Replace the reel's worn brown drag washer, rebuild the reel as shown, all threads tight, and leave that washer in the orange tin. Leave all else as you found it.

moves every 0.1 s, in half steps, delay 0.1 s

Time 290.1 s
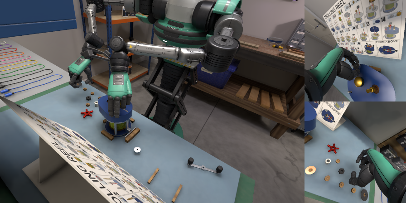C537 R425610408500600499444499417018t517524606i517571607m507543574r490540566l479539559e418531506 L475595353500600498484502599017t513469624i524437625m506438625r490458557l478460552e556541374

L502492499500600500500t501502500i500498500m500498500e588480467
L503494501500618500500t500502500i500497500m500498500e600476471
L503494501500618500500
L502496499500608500500m500498500
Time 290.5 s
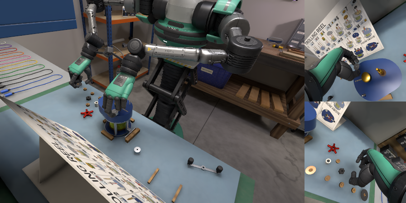C537 R426610408500600499444499417018t517524606i517571607m507543574r490540566l479539559e418531506 L474594353499600498552502585023t514472624i524434625m506435625r490459558l478460552e571538369

L502500499501598502500t501501500i500499500r500501503l501501502e551480493
L501500497503590501500r500502503
L500496496501582502500l501501502
L500496496501578504500m500499500r500500502l500500502
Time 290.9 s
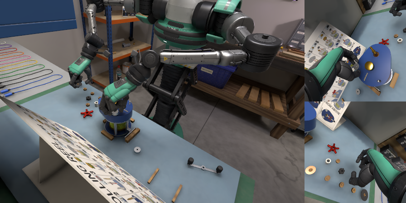C537 R426610408500600499444499417018t517524606i517571607m507543574r490540566l479539559e418531506 L475594353499600499595501531025t514473624i524433625m506433625r490461560l479461554e582534367

L501500497503578501500r500500502l500500502
L499502498503582501500r500500502l500499504
L499502498501584502500r500500502
L499504498501586502500r500500502l500500502
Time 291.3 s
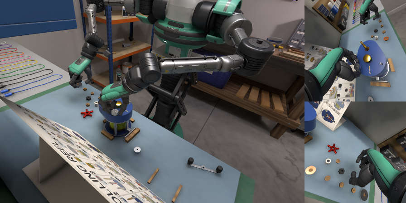C537 R426610408500600499444499417018t517524606i517571607m507543574r490540566l479539559e418531506 L475594353498600501596502473026t514473624i524433625m506432625r491461563l479461558e579538368

L500504500500592500500r500500502l500500501
L498504501500588500500t501497500i500503500m500503500r500499502
L498502501500554500500t501496500i500505500m500505500
Lt500496500i500505500m500505500
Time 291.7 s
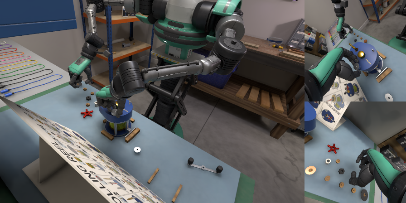C537 R426610408500600499444499417018t517524606i517571607m507543574r490540566l479539559e418531506 L475595353498600502567503425025t515473624i524433625m506433625r491460565l478461559e561541372

Lt500499500i499500500m500500499
L502498499499490498500t500495499i499501499m500501499r499500499l501500499
L502500499499454498500t501490497i499504498m500503498r500500497l501500497
L501500502499420498500t501489496i499505498m500505498r500500497e602502475
